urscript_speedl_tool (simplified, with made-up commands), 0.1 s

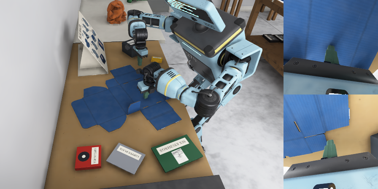R 14 799 1225, 0 100 0, -51 -1 86, 0. L 49 825 932, -11 98 18, 86 0 50, 0. Base. Camera 841, 2 66 75, 100 -3 0

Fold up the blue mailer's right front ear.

right: speedl(in_tool([-0.017, -0.007, 0.096, 0.00, 0.00, 0.00]), a=5)
right: rq_move(255)
left: speedl(in_tool([0.000, 0.000, 0.000, 0.00, 0.00, 0.00]), a=5)
left: rq_move(254)
set_base([0.000, 0.000, 0.00])
